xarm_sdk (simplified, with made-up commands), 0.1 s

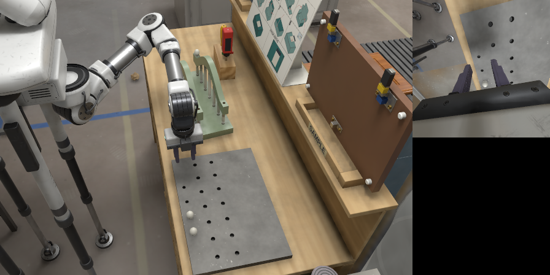R 553 -163 148, 1 0 -100, 100 1 1, 40. Camera 448 -966 1079, 15 68 -72, 98 -21 0
arm.set_servo_cartesian([553.1, -162.6, 147.8, 179.6, -0.1, 90.8])
arm.set_gripper_position(312)

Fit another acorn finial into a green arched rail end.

arm.set_servo_cartesian([548.3, -218.2, 127.0, 179.7, -0.1, 90.3])
